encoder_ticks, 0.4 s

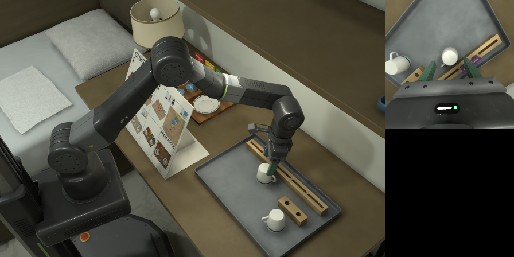R joints 15 60 54 2 77 8, 635 -213 92, -19 8 -98, 40 91 0, 70. Torso joints 451. Base. Camera 187 -904 1126, 20 66 -72, 92 -38 -10
2218,2732,2667,2070,2925,2142,70,451,0,0,2048

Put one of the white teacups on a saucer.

2216,2731,2671,2071,2923,2144,70,451,0,0,2048
